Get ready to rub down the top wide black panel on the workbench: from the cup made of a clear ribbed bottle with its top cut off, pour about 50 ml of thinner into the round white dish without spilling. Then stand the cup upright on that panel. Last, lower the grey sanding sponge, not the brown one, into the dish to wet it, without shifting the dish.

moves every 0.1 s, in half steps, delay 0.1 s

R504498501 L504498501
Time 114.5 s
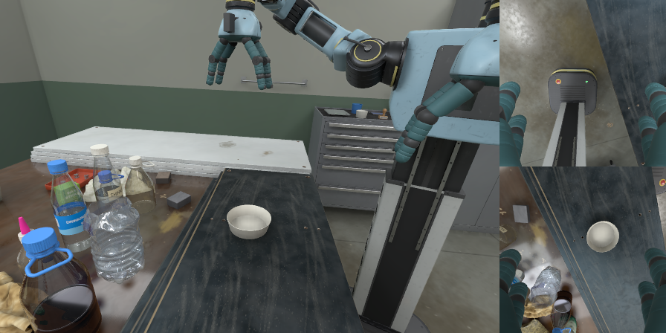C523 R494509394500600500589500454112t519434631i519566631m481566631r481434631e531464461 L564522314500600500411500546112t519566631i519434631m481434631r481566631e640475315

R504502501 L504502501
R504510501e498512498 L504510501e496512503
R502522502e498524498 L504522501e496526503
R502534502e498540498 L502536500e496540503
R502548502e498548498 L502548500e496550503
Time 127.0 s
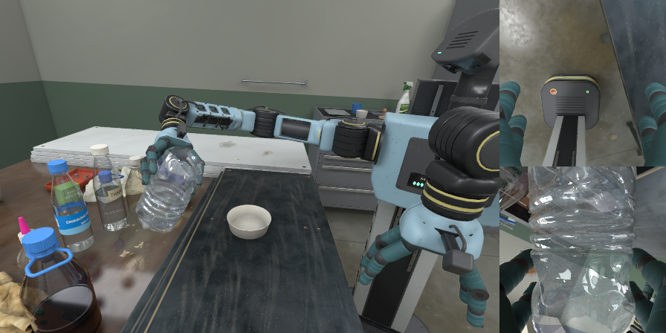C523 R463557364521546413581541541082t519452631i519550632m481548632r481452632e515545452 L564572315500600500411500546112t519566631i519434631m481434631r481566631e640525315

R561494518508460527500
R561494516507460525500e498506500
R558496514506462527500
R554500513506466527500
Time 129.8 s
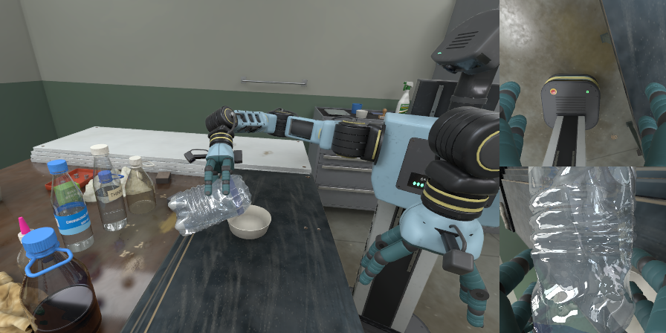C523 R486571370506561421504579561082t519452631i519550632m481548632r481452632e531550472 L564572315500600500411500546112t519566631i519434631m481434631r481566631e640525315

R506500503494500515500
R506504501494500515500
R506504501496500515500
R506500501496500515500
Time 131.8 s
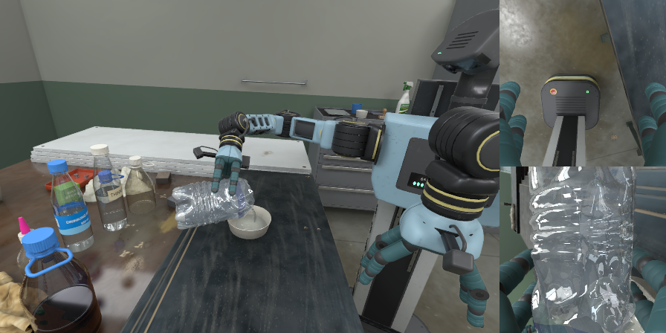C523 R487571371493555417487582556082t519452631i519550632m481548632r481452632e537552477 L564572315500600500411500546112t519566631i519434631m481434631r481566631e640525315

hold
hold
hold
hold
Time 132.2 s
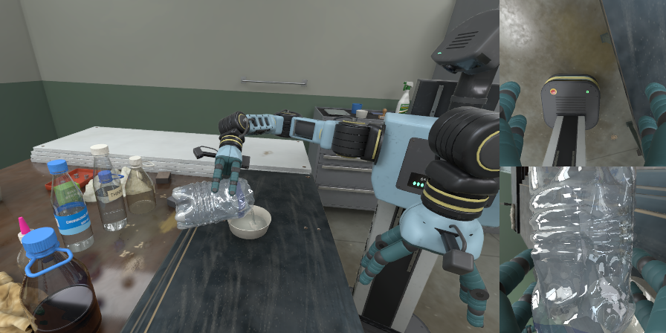C523 R487571371493555417487582556082t519452631i519550632m481548632r481452632e537552477 L564572315500600500411500546112t519566631i519434631m481434631r481566631e640525315

hold
hold
hold
hold
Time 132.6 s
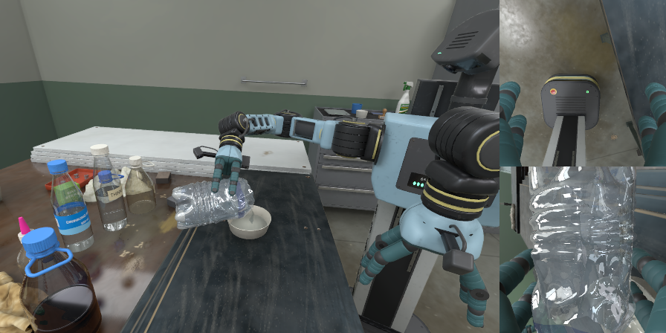C523 R487571371493555417487582556082t519452631i519550632m481548632r481452632e537552477 L564572315500600500411500546112t519566631i519434631m481434631r481566631e640525315

R502496502500500502500
hold
hold
R504498501498500502500
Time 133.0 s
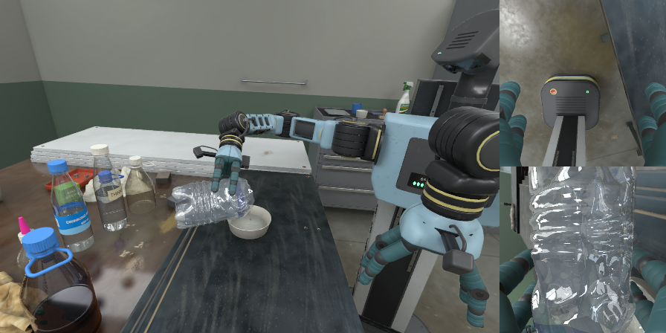C523 R487571371493556417487582556082t519452631i519550632m481548632r481452632e537552477 L564572315500600500411500546112t519566631i519434631m481434631r481566631e640525315

hold
hold
hold
hold
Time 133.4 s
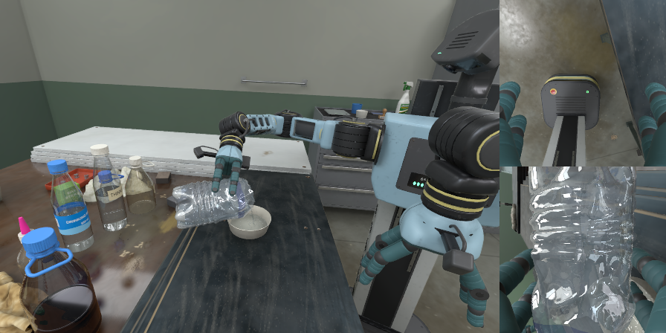C523 R487571371493555417486582555082t519452631i519550632m481548632r481452632e538552477 L564572315500600500411500546112t519566631i519434631m481434631r481566631e640525315

R502496502500500502500
Re500508500
hold
R502498500501500496500
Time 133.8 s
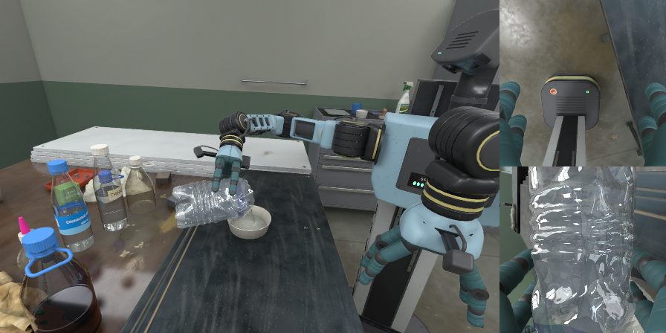C523 R487571371492555417486582556082t519452631i519550632m481548632r481452632e538552477 L564572315500600500411500546112t519566631i519434631m481434631r481566631e640525315

R500500500503500490500
R498500498506500481500
R496500499509500475500
R496498497510500470500
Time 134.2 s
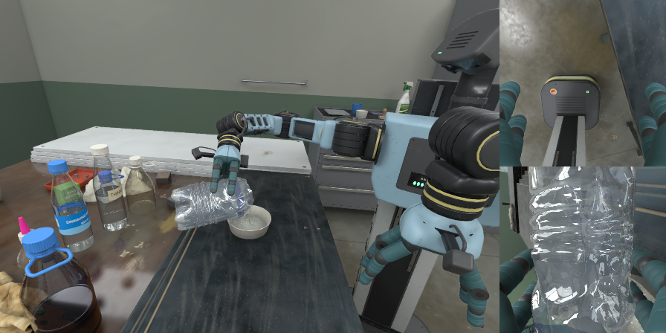C523 R487571371495557418490582557082t519452631i519550632m481548632r481452632e536552476 L564572315500600500411500546112t519566631i519434631m481434631r481566631e640525315

R496492499510500468500
R496488499510500470500
R496486499508500471500
R500486498507500475500
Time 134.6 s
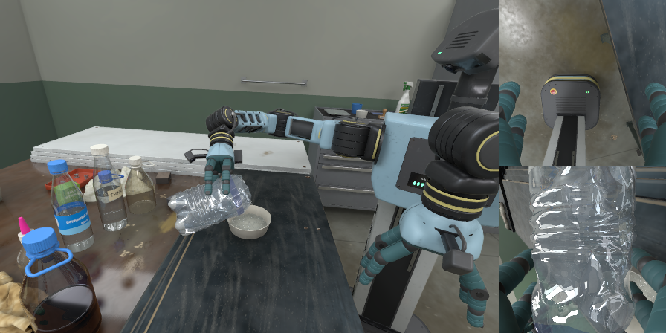C523 R486570370507562422506578562081t519452631i519550632m481548632r481452632e531550472 L564572315500600500411500546112t519566631i519434631m481434631r481566631e640525315

R500486500506500481500
R502488502505500489500
R502492502
hold
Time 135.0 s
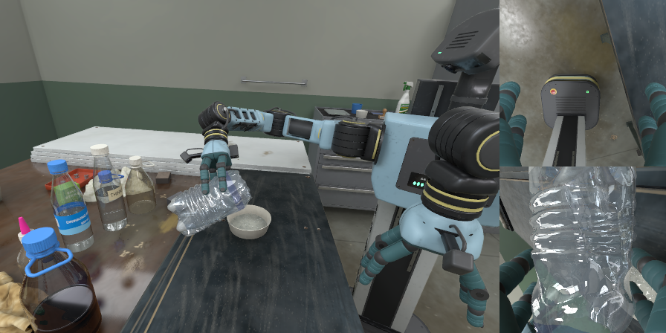C523 R486569370514563424514575565081t519452631i519550632m481548632r481452632e528549469 L564572315500600500411500546112t519566631i519434631m481434631r481566631e640525315

hold
hold
hold
hold
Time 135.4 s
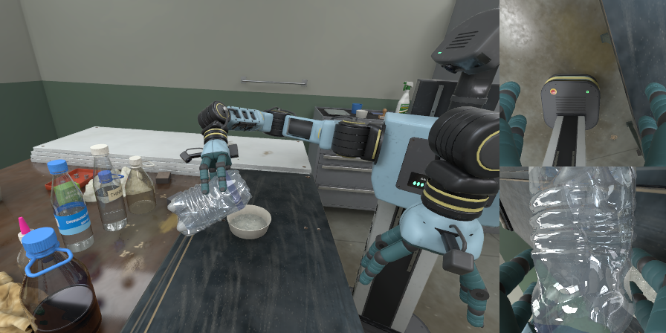C523 R486569370514563424514575565081t519452631i519550632m481548632r481452632e527549469 L564572315500600500411500546112t519566631i519434631m481434631r481566631e640525315

hold
hold
hold
hold
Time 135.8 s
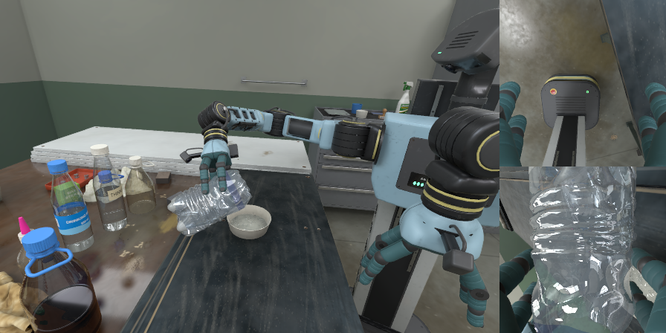C523 R486569370514563424514575565081t519452631i519550632m481548632r481452632e527549469 L564572315500600500411500546112t519566631i519434631m481434631r481566631e640525315

R502494500499500496500
R500490500501500494500
R498482498504500487500
R496474499506500481500
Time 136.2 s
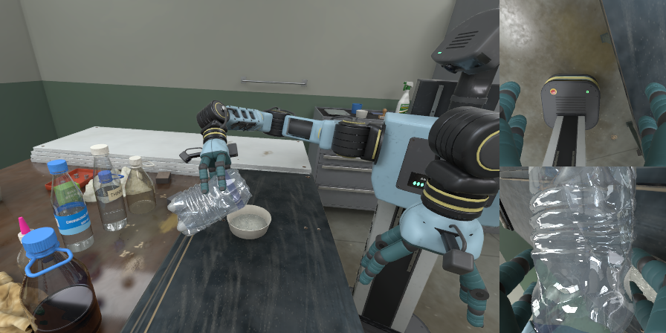C523 R485568370516563424516574565081t519452631i519550632m481548632r481452632e527549468 L564572315500600500411500546112t519566631i519434631m481434631r481566631e640525315

R494466497508500473500
R491460495512500466500
R491456493513500462500
R494456489512500458500
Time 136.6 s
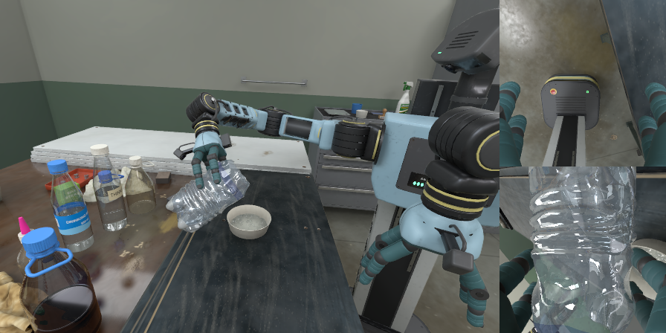C523 R484563370526564428528567569081t519452631i519550632m481548632r481452632e523547464 L564572315500600500411500546112t519566631i519434631m481434631r481566631e640525315

R506460481512502458500
R518464471511504458500
R533472459511506458500
R544478450510508456500
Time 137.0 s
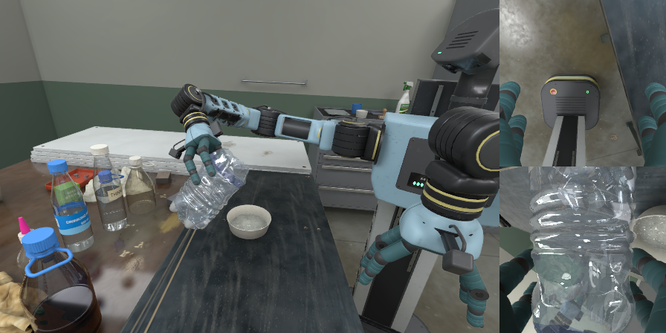C523 R485557366540561431543553573081t519452631i519550632m481548632r481452632e517546455 L564572315500600500411500546112t519566631i519434631m481434631r481566631e640525315

R553484442510508456500
R560488437508510457500
R564492435508510457500
R564492435508510457500
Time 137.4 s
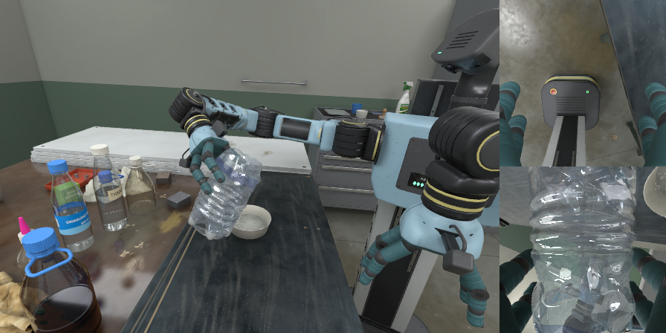C523 R493554356551553433558536573081t519452631i519550632m481548632r481452632e514545450 L564572315500600500411500546112t519566631i519434631m481434631r481566631e640525315

R566492435510510456500
R564492437510510456500
R561498441509510460500
R552506449507510465500
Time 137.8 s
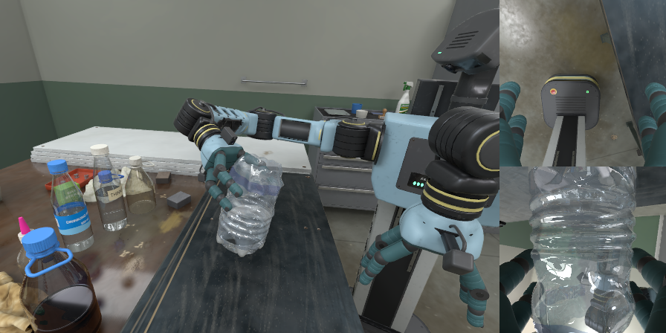C523 R504553345560543432569516571081t519452631i519550632m481548632r481452632e512545446 L564572315500600500411500546112t519566631i519434631m481434631r481566631e640525315

R543518460504508471500
R532530471503506479500
R522542483502504488500
R513548492501502494500
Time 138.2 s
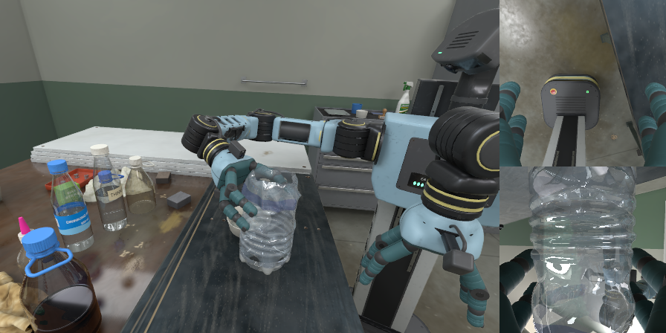C523 R510557339563535431573502568081t519452631i519550632m481548632r481452632e511546444 L564572315500600500411500546112t519566631i519434631m481434631r481566631e640525315

R506548497
R504542499
R502530500
R504522501
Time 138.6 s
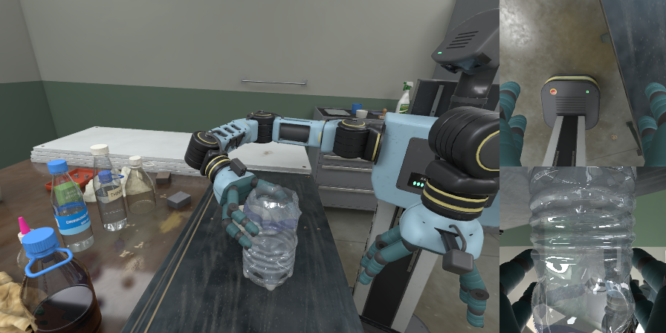C523 R511564338563534430574500567081t519452631i519550632m481548632r481452632e511547444 L564572315500600500411500546112t519566631i519434631m481434631r481566631e640525315

R502512502
R502506502500500500500
R502502502
hold
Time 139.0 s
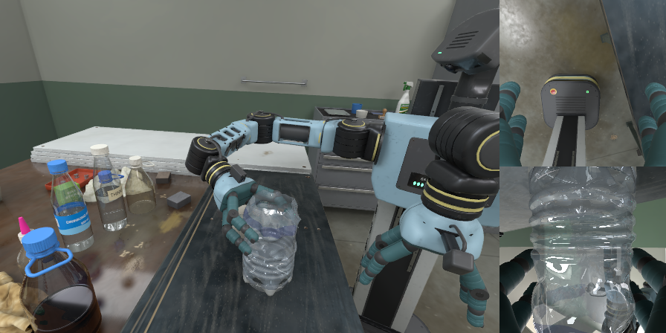C523 R511567338563534431574500567081t519452631i519550632m481548632r481452632e511547444 L564572315500600500411500546112t519566631i519434631m481434631r481566631e640525315

hold
hold
hold
hold
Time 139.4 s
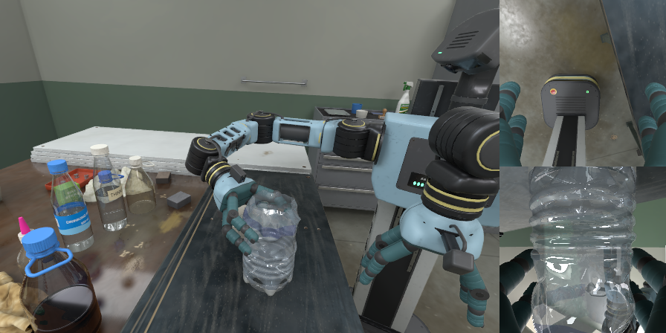C523 R511567338563534431574500567081t519452631i519550632m481548632r481452632e511547444 L564572315500600500411500546112t519566631i519434631m481434631r481566631e640525315

hold
hold
hold
hold
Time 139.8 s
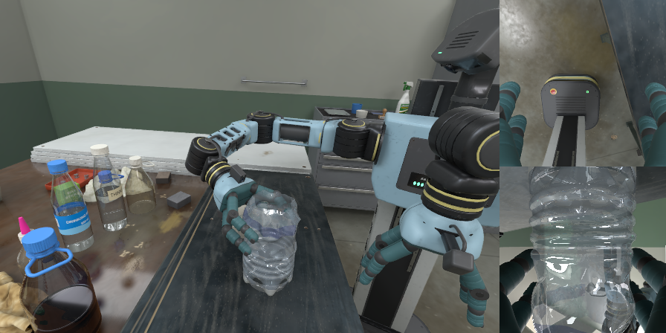C523 R511567338563534431574500567081t519452631i519550632m481548632r481452632e511547444 L564572315500600500411500546112t519566631i519434631m481434631r481566631e640525315

hold
hold
hold
hold
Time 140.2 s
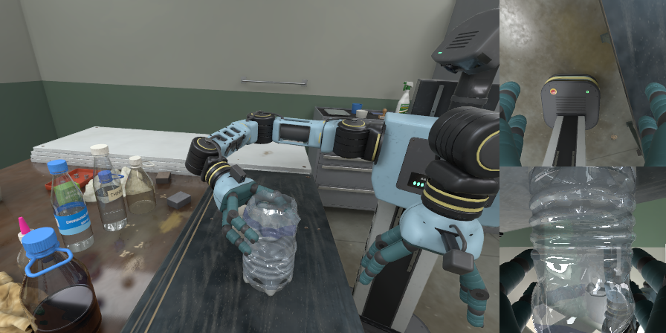C523 R511567338563534431574500567081t519452631i519550632m481548632r481452632e511547444 L564572315500600500411500546112t519566631i519434631m481434631r481566631e640525315

hold
hold
hold
hold
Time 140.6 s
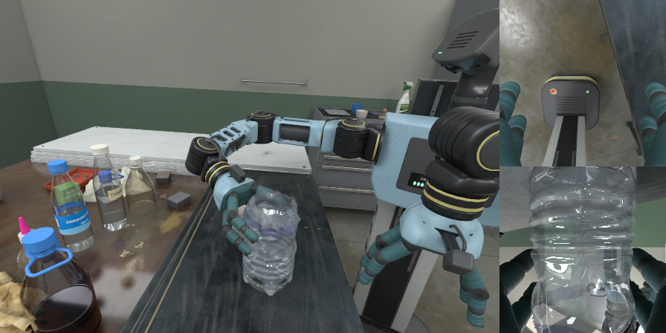C523 R511567338563534431574500567081t519452631i519550632m481548632r481452632e511547444 L564572315500600500411500546112t519566631i519434631m481434631r481566631e640525315

hold
hold
hold
hold
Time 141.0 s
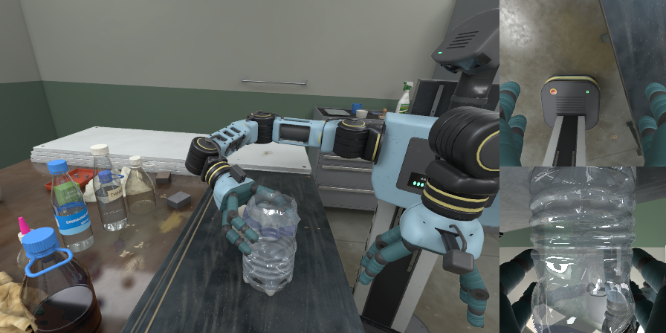C523 R511567338563534431574500567081t519452631i519550632m481548632r481452632e511547444 L564572315500600500411500546112t519566631i519434631m481434631r481566631e640525315

hold
hold
hold
hold
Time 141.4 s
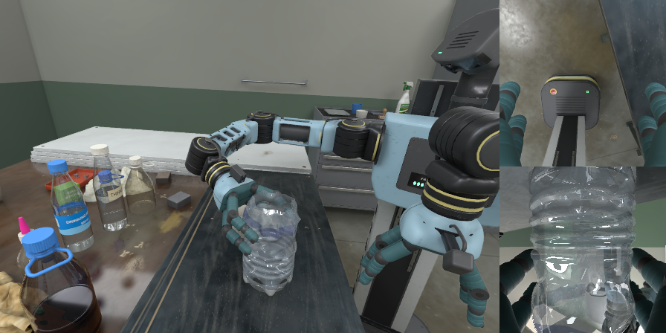C523 R511567338563534431574500567081t519452631i519550632m481548632r481452632e511547444 L564572315500600500411500546112t519566631i519434631m481434631r481566631e640525315

hold
hold
hold
hold
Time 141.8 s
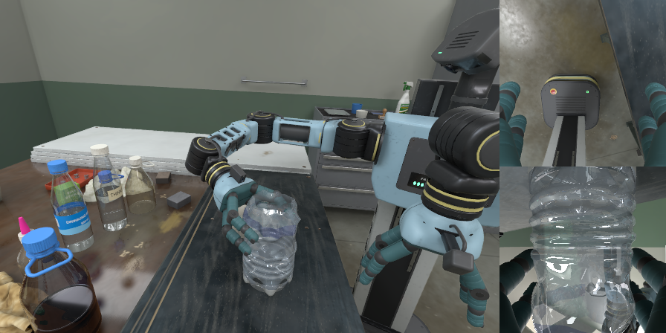C523 R511567338563534431574500567081t519452631i519550632m481548632r481452632e511547444 L564572315500600500411500546112t519566631i519434631m481434631r481566631e640525315

hold
hold
hold
hold
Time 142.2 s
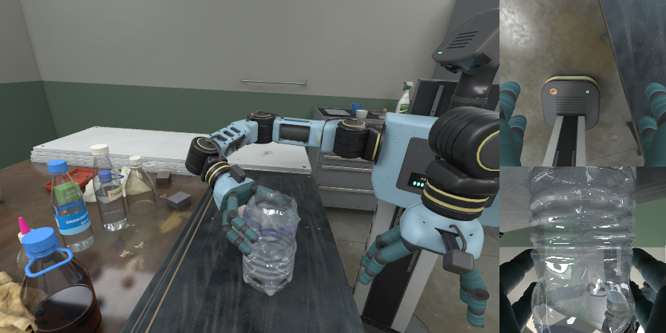C523 R511567338563534431574500567081t519452631i519550632m481548632r481452632e511547444 L564572315500600500411500546112t519566631i519434631m481434631r481566631e640525315

hold
hold
hold
hold
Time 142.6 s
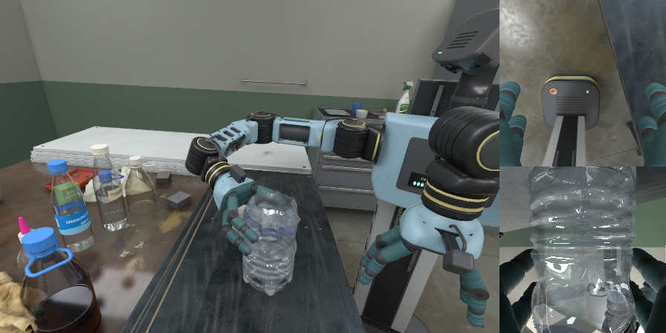C523 R511567338563534431574500567081t519452631i519550632m481548632r481452632e511547444 L564572315500600500411500546112t519566631i519434631m481434631r481566631e640525315

hold
hold
hold
hold
